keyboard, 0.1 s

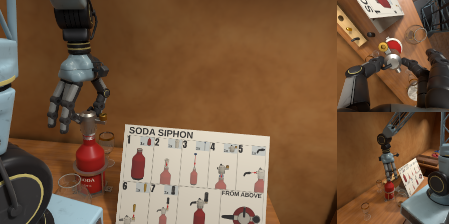R -212 350 696, 8 99 -7, -63 0 -78, 41, tips 0 -33 175, 30 94 177, 0 31 178, -30 95 176. Camera 632, 3 43 90, 100 -7 0

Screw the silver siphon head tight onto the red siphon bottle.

> a1 f3 w1 x14
